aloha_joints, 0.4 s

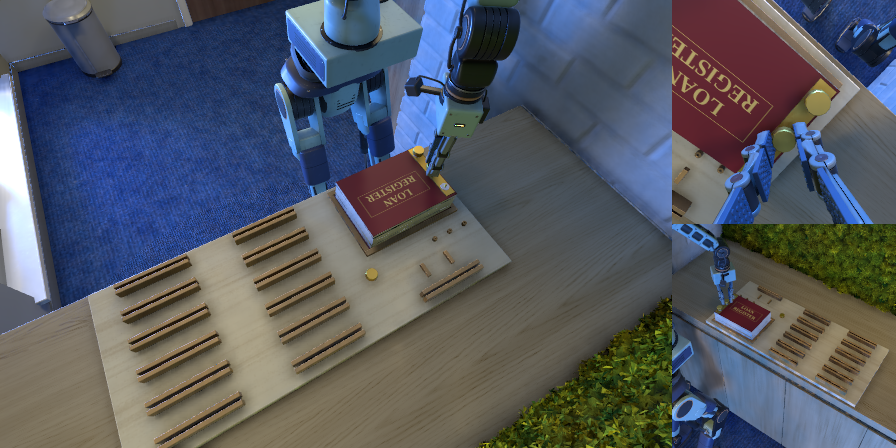R joints -41 27 -51 126 33 41 92, 410 -18 111, 0 0 -100, -82 57 0, 24. Torso joints 389. Base. Camera 716 -445 687, -41 26 -87, 49 87 3
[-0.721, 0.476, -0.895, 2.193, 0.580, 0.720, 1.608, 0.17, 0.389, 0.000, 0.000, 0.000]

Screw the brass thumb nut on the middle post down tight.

[-0.861, 0.586, -1.088, 2.197, 0.760, 0.799, 2.308, 0.00, 0.389, 0.000, 0.000, 0.000]
